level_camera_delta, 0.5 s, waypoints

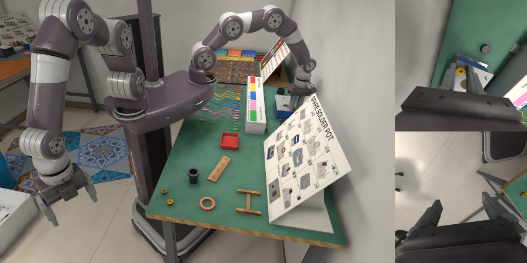R -329 542 403, 0 100 0, 70 0 71, 94. L 490 604 1051, 0 100 0, -100 0 -3, 27. Base. Camera 1482, 0 58 81, 100 0 0

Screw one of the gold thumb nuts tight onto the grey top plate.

R500500500500500500500 L500500499500511500473 B500500500
